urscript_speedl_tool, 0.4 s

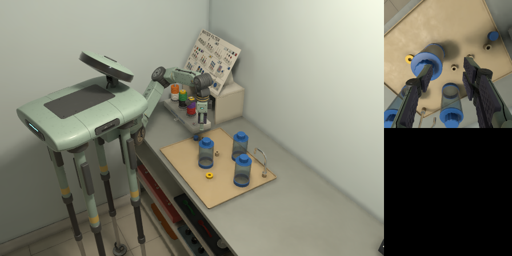R 51 1014 1494, 0 100 0, 8 0 100, 51. Base. Camera 1243, 0 57 82, 100 0 0

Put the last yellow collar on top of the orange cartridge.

speedl(in_tool([-0.070, -0.226, 0.015, 0.00, 0.00, -0.28]), a=5)
rq_move(147)
set_base([0.000, 0.000, 0.000])
